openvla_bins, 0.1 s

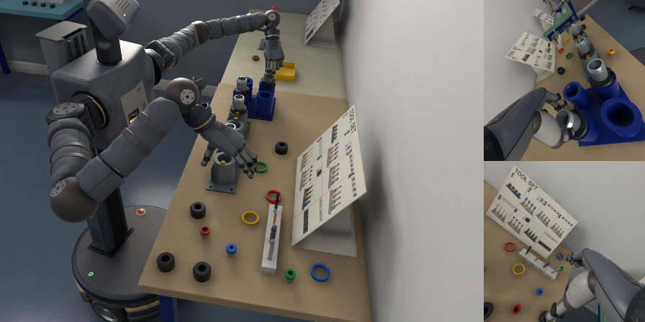R -35 10 966, -6 76 64, 99 12 -4, 96, tips 15 -12 123, 21 106 124, 4 106 125, -13 107 122, -28 104 102. L 115 -379 1680, -6 76 65, -15 -65 75, 31, tips 15 -24 124, 24 -70 125, 7 -70 125, -10 -40 62, -21 -40 56. Base. Camera 937, 6 -76 -65

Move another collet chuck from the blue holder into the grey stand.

128 128 128 128 128 128 255 128 128 128 128 128 128 128 128 128 128 128 128 128 128 128 129 120 121 128 127 127 43 128 128 128 128 128 127 128 128 128 128 128 127 128 128 128 128 128 128
